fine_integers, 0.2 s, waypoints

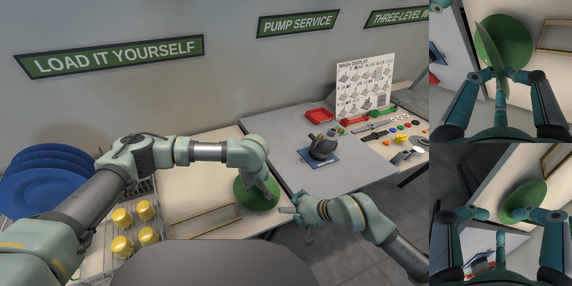R 385 -269 845, 41 29 -86, 71 50 50, 43, tips 0 -29 132, 25 15 132, -25 15 133. L 469 -148 909, 27 -23 -93, -72 59 -36, 0, tips 0 14 144, 5 1 144, -3 -1 145. Base. Head 0 46. Camera 106 -3 1474, 70 0 -72, 0 -100 0
38518,-26905,84542,12996,25070,6760,4253,0,-2912,13225,2507,1474,13222,-2547,1507,13257,46870,-14800,90864,-12595,26705,-4977,0,0,1374,14425,533,133,14406,-349,-134,14464,0,0,0,-7,7985

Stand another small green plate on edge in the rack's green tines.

38490,-26876,84549,12989,25074,6735,4233,0,-2892,13227,2557,1482,13237,-2511,1506,13247,47377,-15237,97071,-13186,28126,-1052,3525,0,-1199,12716,-2731,1563,11281,2873,1631,11184,-13,9,-1,-2,7985
